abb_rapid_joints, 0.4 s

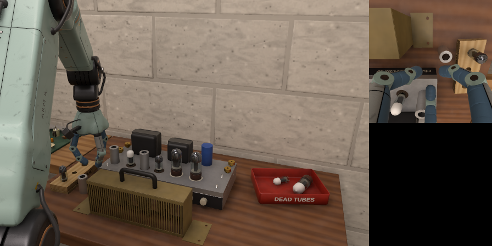R joints -25 19 103 -5 50 -33, 422 203 983, 1 0 -100, 49 87 1, 32, tips 0 -24 146, 21 12 147, -21 12 146. Torso joints 264. Base. Camera -232 -325 1408, 87 34 -37, 37 -93 0
MoveAbsJ [-25.3,19.2,102.8,-4.5,50.1,-32.8], vmax, fine, tool0;
g_MoveTo 31.9;
Set_thumb [0.0,-23.8,146.3];
Set_index [20.9,11.8,146.6];
Set_middle [-20.6,12.4,146.4];
Set_torso [264.4];
Set_base [0.0,0.0,0.0];

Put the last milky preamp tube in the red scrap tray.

MoveAbsJ [-16.0,21.6,89.5,-2.6,60.5,-43.6], vmax, fine, tool0;
g_MoveTo 32.0;
Set_thumb [0.0,-23.4,146.2];
Set_index [20.8,11.3,146.8];
Set_middle [-20.5,12.1,146.4];
Set_base [0.2,0.0,0.0];
